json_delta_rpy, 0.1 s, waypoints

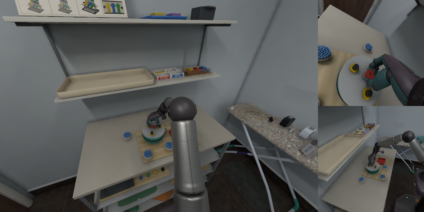R 633 -58 116, -1 0 -100, 46 89 -1, 21, tips 14 28 124, 23 64 125, 6 63 124, -10 43 56, -22 42 51. Base. Camera 26 121 741, 77 -29 -57, -35 -94 0

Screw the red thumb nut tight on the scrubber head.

{"arm": {"position": {"x": -1.4, "y": 0.4, "z": 0.5}, "rotation": {"roll": 0.0, "pitch": -0.3, "yaw": -52.9}, "grip": 0.06, "thumb": {"thumb_x": 3.3, "thumb_y": 21.5, "thumb_z": -7.1}, "index": {"index_x": -0.7, "index_y": -9.4, "index_z": -2.9}, "middle": {"middle_x": -0.6, "middle_y": -6.9, "middle_z": -2.9}, "ring": {"ring_x": -0.1, "ring_y": 0.6, "ring_z": -0.2}, "little": {"little_x": 0.3, "little_y": 0.1, "little_z": -0.2}}, "base": {"forward": -0.7, "left": 0.0, "turn_left": 0.0}}
